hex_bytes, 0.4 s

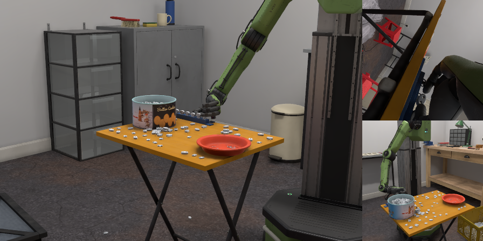R 67 411 1761, -79 12 -60, 60 -7 -80, 12, tips 18 28 107, 18 65 108, 6 43 71, -10 41 63. Base. Camera 444, 0 24 97, 100 -1 0

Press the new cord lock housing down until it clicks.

7628297CD75A7F9756E058008008008008008008017FF823800800812800800800
